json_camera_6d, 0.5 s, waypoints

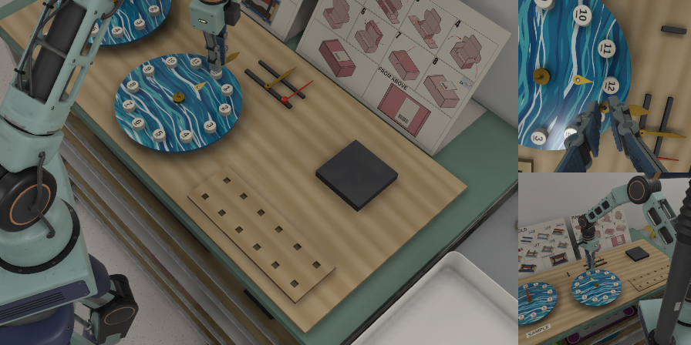R -89 -244 1471, 0 56 83, 42 -75 51, 13. Base. Camera 1192, 0 -56 -83
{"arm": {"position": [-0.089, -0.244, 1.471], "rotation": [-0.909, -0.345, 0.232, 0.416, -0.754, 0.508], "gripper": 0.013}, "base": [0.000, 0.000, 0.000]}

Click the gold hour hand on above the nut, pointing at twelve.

{"arm": {"position": [-0.173, -0.195, 1.450], "rotation": [-0.909, -0.347, 0.231, 0.416, -0.748, 0.517], "gripper": 0.000}, "base": [0.000, 0.000, 0.000]}
